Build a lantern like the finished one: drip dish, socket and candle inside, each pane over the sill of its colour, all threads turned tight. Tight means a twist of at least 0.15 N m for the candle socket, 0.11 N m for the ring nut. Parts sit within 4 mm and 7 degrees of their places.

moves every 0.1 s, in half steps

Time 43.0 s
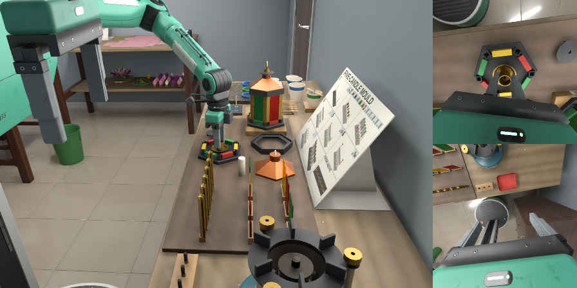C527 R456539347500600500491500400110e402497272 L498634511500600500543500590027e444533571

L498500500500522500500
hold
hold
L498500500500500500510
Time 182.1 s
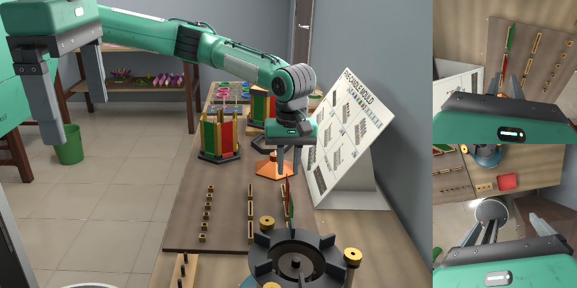C527 R456539347500600501491501400110e402497272 L537611427500600500401500510024e482547502

hold
hold
hold
L498500501
L498506501
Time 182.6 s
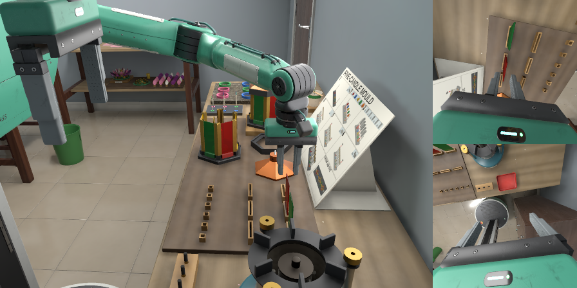C527 R456539347500600501491501400110e402497272 L537611427500600500401500510024e482547502

L499518504
L499528504
L500534502
L498532501500498500500
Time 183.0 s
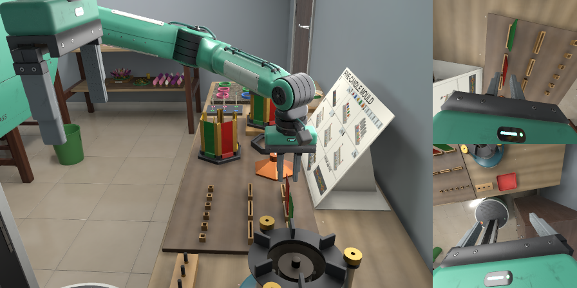C527 R456539347500600501491501400110e402497272 L538617427500600500401500510024e481550501

L498522501
L498510501500500500476
L500502502
hold
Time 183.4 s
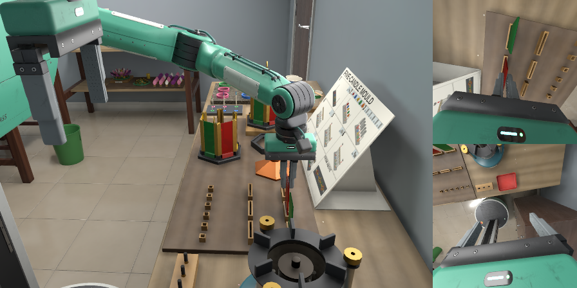C527 R456539347500600501491501400110e402497272 L538621427500600500400500510003e481551500

L497498503
hold
L497490503
L497478503
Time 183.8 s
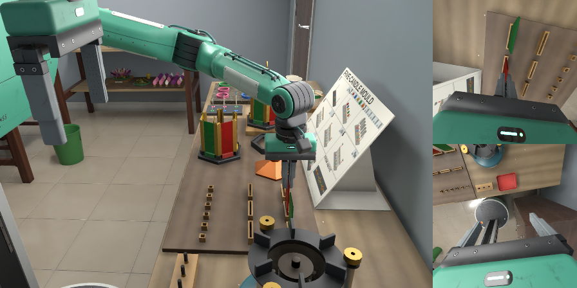C527 R456539347500600501491501400110e402497272 L538620427501600500400501510002e481551501

L495448505e507472506
L491422512500502500500e510458519
L484404531500510500500
L474396553500516502500
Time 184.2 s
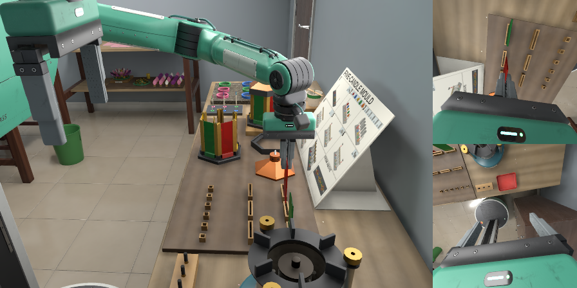C527 R456539347500600501491501400110e402497272 L536605430501600500401501513002e482544507

L461394581500524502500
L451398603500532500500
L446414616500536500500e464458617
L443436618500536500500e455468612
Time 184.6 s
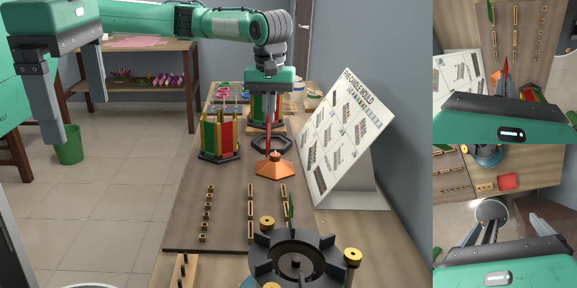C527 R456539347500600501491501400110e402497272 L527585450501600500406501534002e477534530

L443464618501536502500e446482606
L443486618501538502500e440490600
L444498616501538502500e432494596
L445502618500536500500e422492596
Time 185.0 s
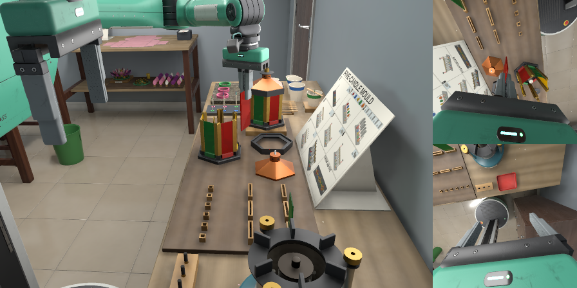C527 R456539347500600501491501400110e402497272 L515580475500600500419500558002e464531552

L443502618500536500500
L443500618500536500500
L444498616502538500500
L446500614502536500500
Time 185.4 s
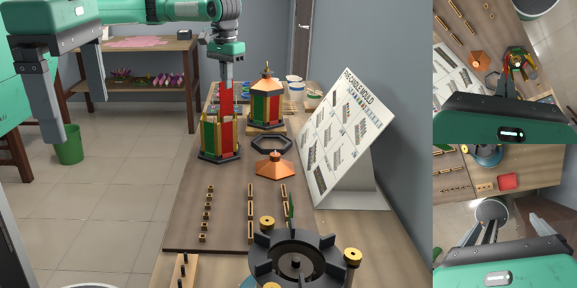C527 R456539347500600501491500400110e402497272 L504580500500600499437501578002e444529572

L448504609502534500500
L454506594500530500500
L463512571500522500500
L476514546502514500500
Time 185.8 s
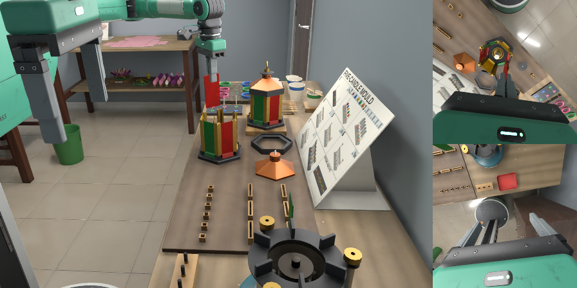C527 R456539347500600500491500400110e402497272 L494582521500600499456501590002e424527583

L489510520502508500500
L497506505
hold
hold
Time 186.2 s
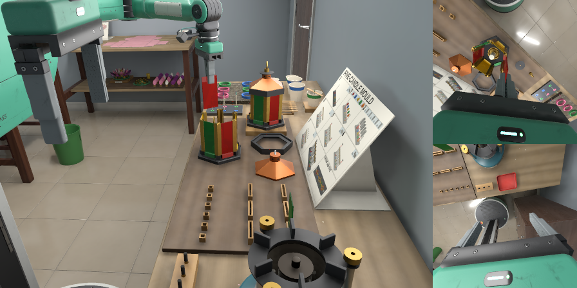C527 R456539347500600500491500400110e402497272 L493584523500600500459500591002e422527584

hold
L498498500
hold
L499498496
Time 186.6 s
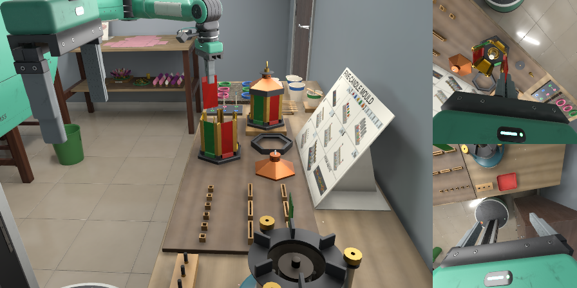C527 R456539347500600500491500400110e402497272 L493584523500600500459500591002e422527584

hold
hold
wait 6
L498500500
L500504500
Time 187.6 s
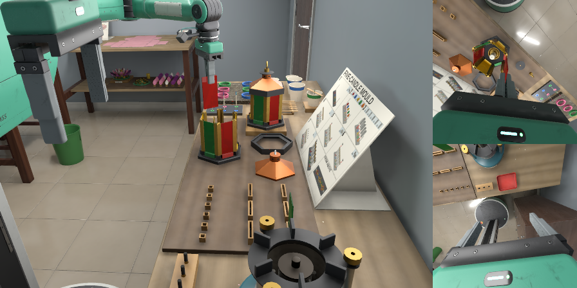C527 R456539347500600500491500400110e402497272 L493584523500600500459500591002e422527583

L500514500
L500526500
L500542500
L500556500
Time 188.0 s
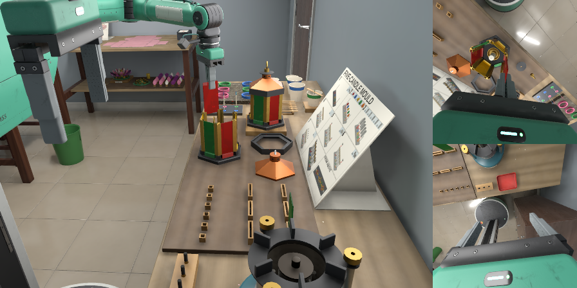C527 R456539347500600500491500400110e402497272 L493590523500600500459500591002e423528583

L498566500e507512496
L498570500e509508496
L498568500e510516494
L498560500e510518494
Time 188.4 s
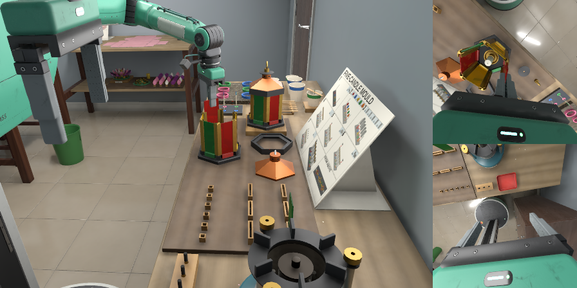C527 R456539347500600500491500400110e402497272 L493605523500600500459500591002e424531582

L498548500
L498536500
L498520500
L498508500
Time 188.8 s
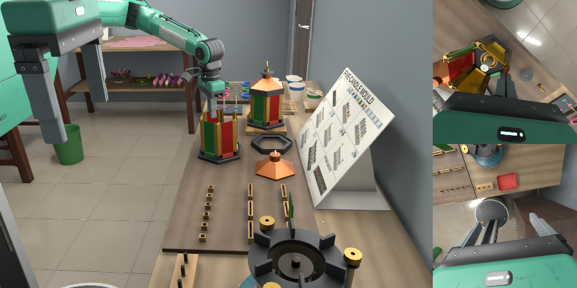C527 R456539347500600500491500400110e402497272 L493613523500600500459500591002e425533582

L498502500
hold
hold
L498498500
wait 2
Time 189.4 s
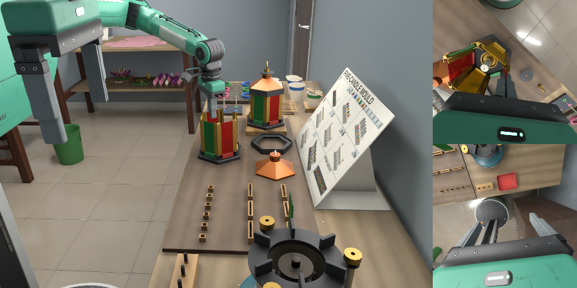C527 R456539347500600500491500400110e402497272 L493613523500600500459500591002e425533581

hold
L498498500500500500516
hold
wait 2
L498496500
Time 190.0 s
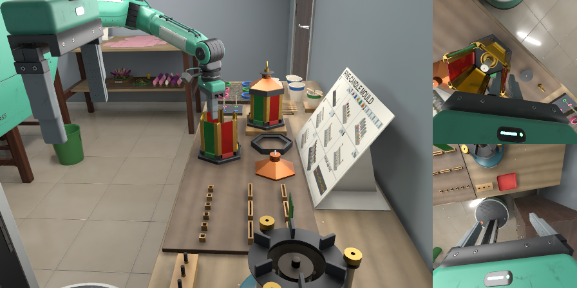C527 R456539347500600500491500400110e402497272 L493613523499600500459500591018e425533581

L498490500
L498476500
L498454500
L500442492500498500500
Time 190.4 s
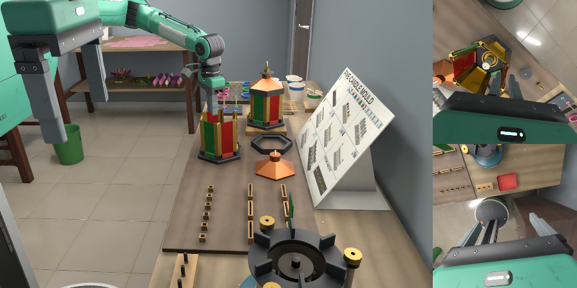C527 R456539347500600500491500400110e402497272 L493608523499600500459500591018e425532582

L506450477500494500500
L514468454500490500506
L524486428500482500500
L534496407500476500500
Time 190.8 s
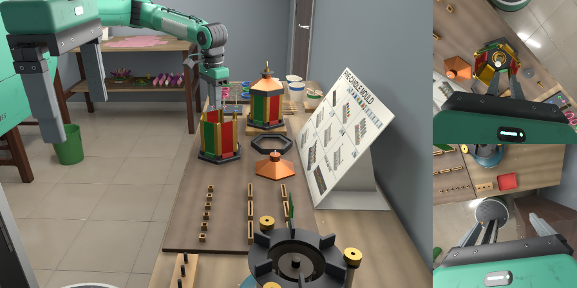C527 R456539347500600500491500400110e402497272 L497601513500600500452500587024e432533578

L537498394498472500500e589524442
L537498388498470500500e591520434
L539498386500470500500
L539496388500472500500
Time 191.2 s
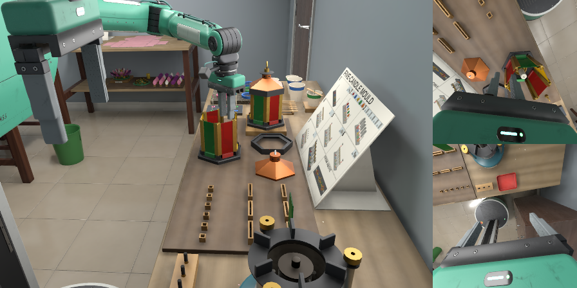C527 R456539347500600500491500400110e402497272 L506601490500600500434500575024e451538565

L539496386500472500500
L539498388498470500500
L539498388498470500500
L539498388500470498500e565510399
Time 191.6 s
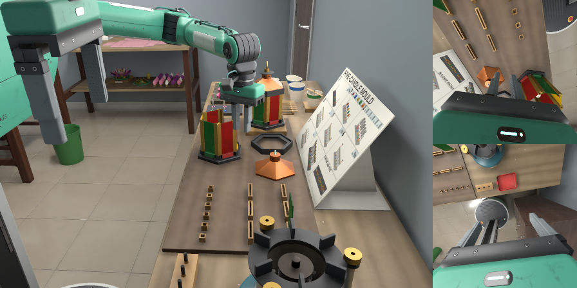C527 R456539347500600500491500400110e402497272 L515601465499600500419500558024e467543545

L539498388500470498500e560502393
L539496388498470500500
L538498390498472500500
L538498390500472500500
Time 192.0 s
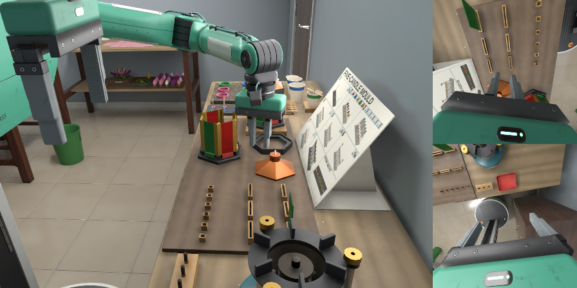C527 R456539347500600500491500400110e402497272 L524601440499600500408499539024e478544522

L539498386500470500500
L538502390499472498500
L536514400499474498500
L529526417498476500500
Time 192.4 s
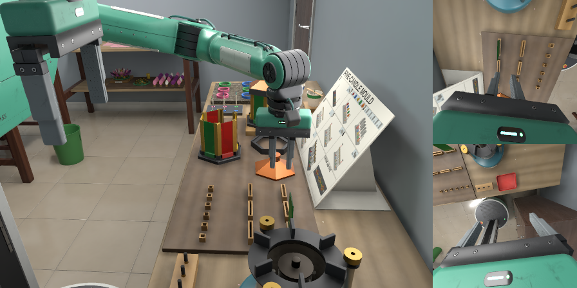C527 R456539347500600501491500400110e402497272 L532602416499600500402499518024e483545495

L521538441498484500500
L512540468499490498500
L507530489
L502516500
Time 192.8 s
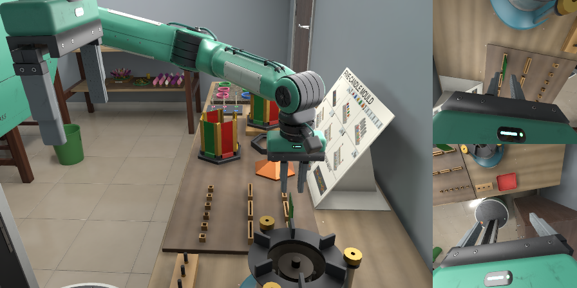C527 R456539347500600501491501400110e402497272 L536610407500600500400500509024e482548483

hold
hold
L498498501
Le501494496
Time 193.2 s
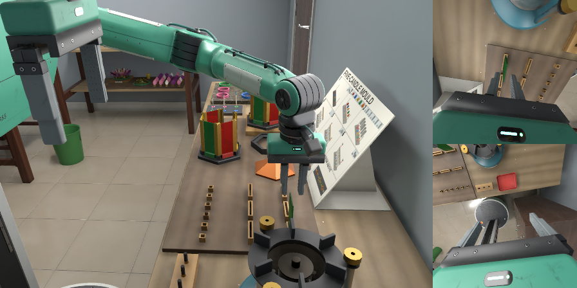C527 R456539347500600501491501400110e402497272 L536611407500600500400500510024e482548483

hold
hold
L497502503
L497508503
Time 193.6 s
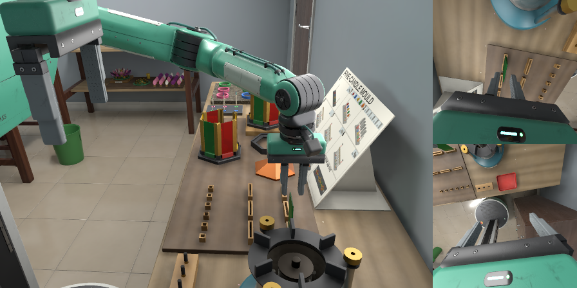C527 R456539347500600501491501400110e402497272 L536611407500600499400500510024e482548484

L498518501
L498528501
L498534501
L498532501
